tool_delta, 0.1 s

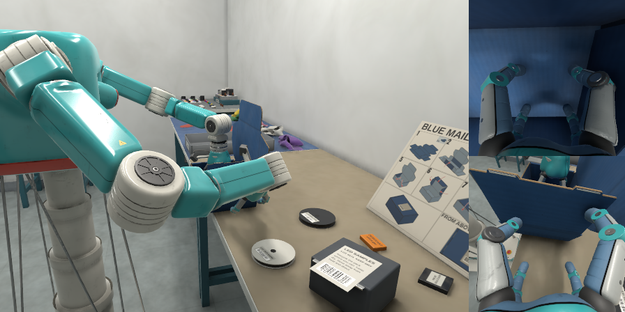R 22 341 786, -27 55 79, 87 50 -5, 99, tips 0 -56 123, 74 0 117, 0 56 123, -56 0 123. L -52 414 1015, 0 100 0, -87 1 50, 86, tips 0 50 123, 50 0 123, 0 -50 123, -50 0 123. Base. Camera 1229, 0 29 96, 100 0 0

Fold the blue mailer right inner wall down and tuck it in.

R507498505497501516505t500497500i494500504m500503500r497500500 L500502511499500500499t500500500i499500502m500500499r504500501 B500500500
